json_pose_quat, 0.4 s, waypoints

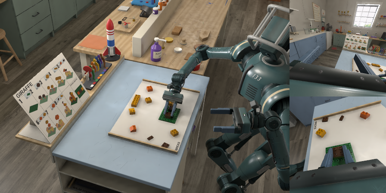R 497 -87 43, 34 71 -62, 90 -43 1, 30. L 411 364 397, 98 -18 -7, -19 -97 -13, 110. Base. Camera 785 1240 1221, -9 -78 -62, -99 10 2
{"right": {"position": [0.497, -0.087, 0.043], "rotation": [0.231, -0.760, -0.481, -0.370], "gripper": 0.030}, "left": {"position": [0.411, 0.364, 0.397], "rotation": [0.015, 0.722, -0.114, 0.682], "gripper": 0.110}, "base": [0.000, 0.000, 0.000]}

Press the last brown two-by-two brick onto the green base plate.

{"right": {"position": [0.498, -0.084, 0.042], "rotation": [0.233, -0.762, -0.480, -0.367], "gripper": 0.000}, "left": {"position": [0.412, 0.364, 0.397]}}
